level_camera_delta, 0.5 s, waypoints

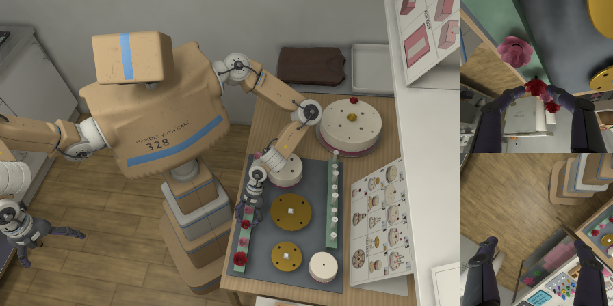R -557 836 328, 0 100 0, 88 0 48, 126, tips 0 -74 146, 0 74 147. L -74 1248 564, -27 85 -45, 86 0 -50, 34, tips 0 25 146, 0 -26 146. Base. Camera 1322, -9 81 58, 99 11 0

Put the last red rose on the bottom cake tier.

R500500500500500500500 L546422518500489500485t500489497i500516495 B500500500
